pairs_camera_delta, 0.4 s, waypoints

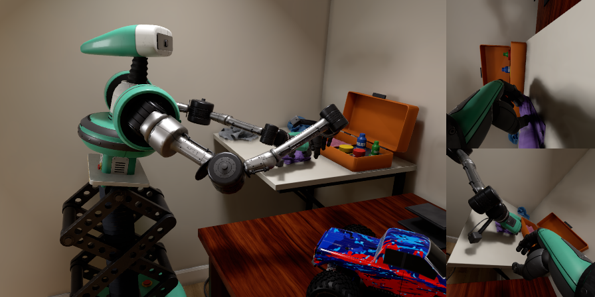R 303 8 1222, 2 79 61, 10 -61 79, 24, tips 15 27 125, 21 66 125, 4 67 125, -13 67 122, -27 69 109. L 297 25 1456, 17 39 90, -98 16 11, 28, tips 15 -25 124, 21 -69 125, 4 -66 125, -13 -69 122, -28 -68 109. Base. Camera 498, 1 -95 -31

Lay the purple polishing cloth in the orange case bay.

R: position x=+0 y=+0 z=+0 grip=-1 thumb thumb_x=+0 thumb_y=+0 thumb_z=+0 index index_x=+0 index_y=+1 index_z=+0 middle middle_x=+0 middle_y=+0 middle_z=+0 ring ring_x=+0 ring_y=+0 ring_z=+0 little little_x=-1 little_y=+0 little_z=+1 | L: position x=+0 y=-2 z=-1 grip=+2 thumb thumb_x=+0 thumb_y=+1 thumb_z=+0 index index_x=+0 index_y=+0 index_z=+0 middle middle_x=+0 middle_y=-3 middle_z=+0 ring ring_x=+0 ring_y=+0 ring_z=+0 little little_x=+0 little_y=-4 little_z=-1 | base forward=+0 left=+0 turn_left=+0.0
